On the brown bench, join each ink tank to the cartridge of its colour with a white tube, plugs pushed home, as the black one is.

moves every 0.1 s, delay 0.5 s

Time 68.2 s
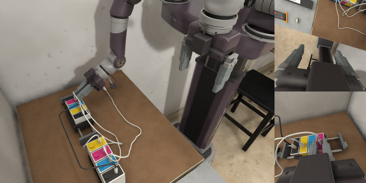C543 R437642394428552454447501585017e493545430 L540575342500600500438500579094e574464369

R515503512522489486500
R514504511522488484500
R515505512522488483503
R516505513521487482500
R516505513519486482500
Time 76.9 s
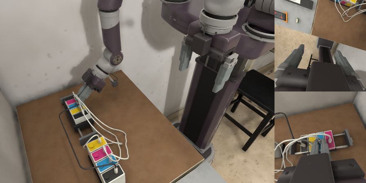C543 R439642387437567460447500584009e483535415 L540575342500600500438500579094e575464369

R503505502
R503507502
R503509502
R503510502
hold
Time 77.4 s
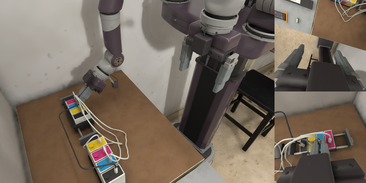C543 R439643387436565459447500585009e483536415 L540575342500600500438500578094e574464369

hold
hold
R502503501
R501501501
R501499500
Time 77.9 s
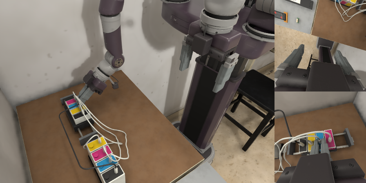C543 R439644387436565459447500585009e483538415 L540575342500600500438500579094e574464369

R501498500
hold
R501498501500500500510
R501498501499500500508
hold
hold
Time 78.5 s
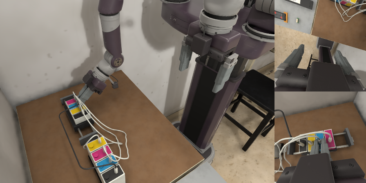C543 R439644387437567460447500585009e483536414 L540575342500600500438500578094e575464369

hold
hold
R504497502
R509494506500500500503
R518488511501500500500
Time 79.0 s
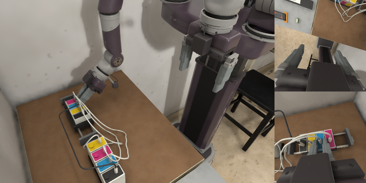C543 R439643387437567460447501585017e483536415 L540575342500600500438500578094e575464369

R525482516501500499515
R530474519502500496500
R533470522504500493518
R533469523506500491500
R530471521506500491507
R523478516505500493500
